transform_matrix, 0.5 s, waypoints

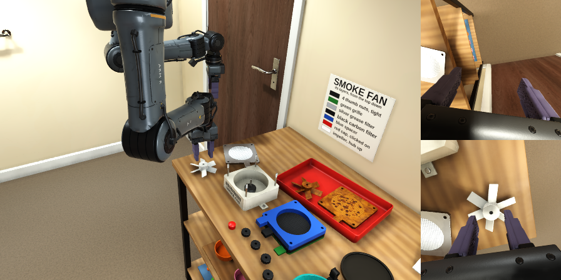R 166 19 867, 0 0 -100, -97 -24 0, 44. L 240 314 991, 0 0 -100, 0 100 0, 94. Base. Camera 89 -836 1482, 10 84 -54, 99 -12 0
right matrix: 0.238 -0.971 0.003 0.166 -0.971 -0.238 -0.004 0.019 0.004 -0.002 -1.000 0.867; gripper: 0.044
left matrix: -1.000 0.000 -0.001 0.240 0.000 1.000 0.000 0.314 0.001 0.000 -1.000 0.991; gripper: 0.094
base: 0.000 0.000 0.000

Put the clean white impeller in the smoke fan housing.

right matrix: 0.241 -0.971 0.000 0.165 -0.971 -0.241 0.000 0.021 0.000 0.000 -1.000 0.827
left matrix: -1.000 0.000 0.000 0.240 0.000 1.000 0.000 0.314 0.000 0.000 -1.000 0.991
